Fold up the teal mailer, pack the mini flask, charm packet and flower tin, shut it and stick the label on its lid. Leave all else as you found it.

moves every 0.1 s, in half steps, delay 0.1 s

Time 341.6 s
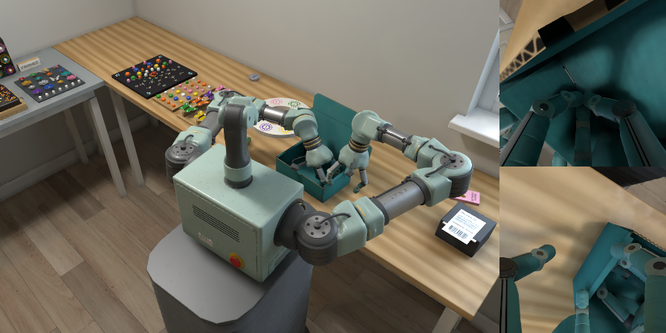C541 R571742498485599502437489577077t500454647i542523647m460522646e615680436 L562757508539581457445558560000t500507647i507497647m494497647e473705556

R486498502503520492500i502505500
R488500499510510477500i497499500m500504501 Li496501497
R491496498517500468500i495496499
R493492499517494465500i495495499m500505500
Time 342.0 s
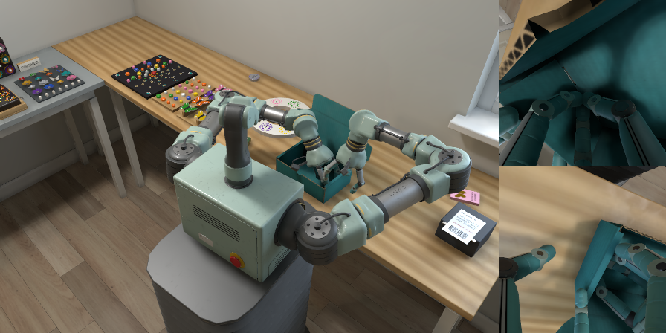C541 R569742498490599505445491583079t500454647i544527648m460521647e614677437 L563757507539581457446558560000t500507647i507496647m493496647e473705556

R493490502514484473500 Lm504501498
R495494506504478485500i496496500m500505500 Lt500496498
R498500506494480501500i497496500
R501506506487490513500i499499500m500499500
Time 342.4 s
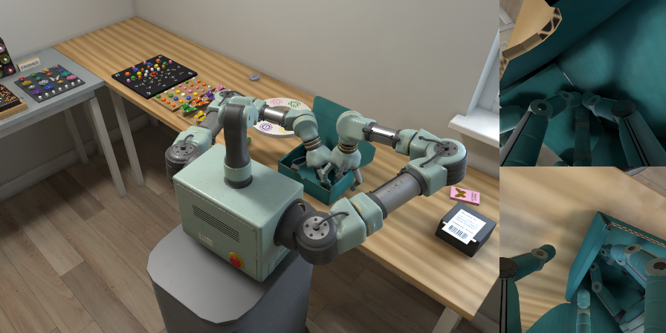C541 R569741499503599510436494576076t500454647i539522647m460525647e612674440 L563757507540581457446559560000t500506647i507495646m493495647e473705556

R502512501487496513500 Lt500497498
R500514500493500509500i501501500
R498516499496500505500m500499500
R498514499t500502500 Lm504501498
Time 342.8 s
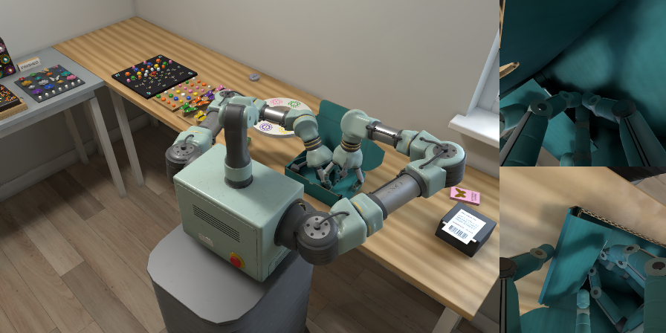C541 R569743499497600505435495575077t500452647i539522647m460524647e612676441 L563757507539581457446559560000t500507647i507495646m493496647e473705556

R498508499
hold
Rt500502500
Rt500503499
hold
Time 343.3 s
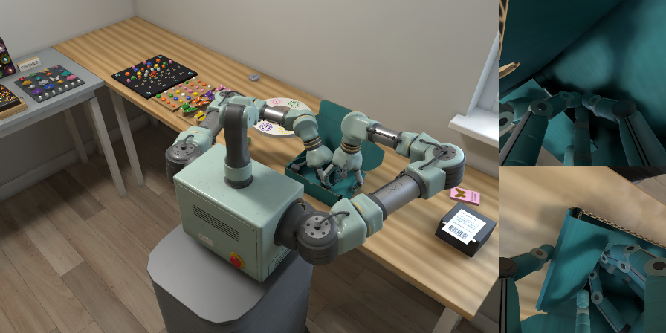C541 R569745499496600504435494576077t500453647i540523647m460524647e612677441 L563757507540581457446559560000t500507647i507495646m493495647e473705556

R498496499503498502500
R501492493516494515500 Lt500497498i495502498
R504488488531488529500
R509484482540482539500
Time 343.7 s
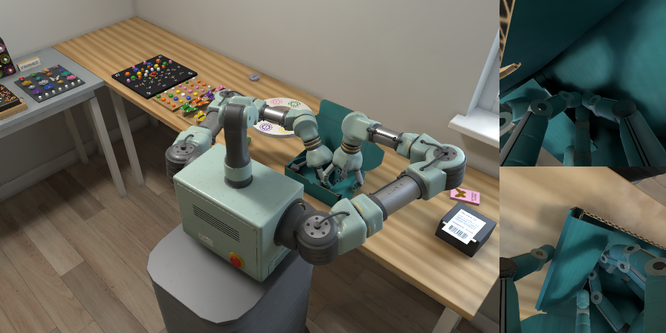C541 R569745499492599509434488574076t500454646i540523647m460524647e616681435 L563757508540581457446559560000t500507646i507495646m493496647e473705556

R512482481545482543500
R512484484544486542500
R514488485541494542500 L498498499502498501500
R514490488538498540500t500500501 L498496496507490513500
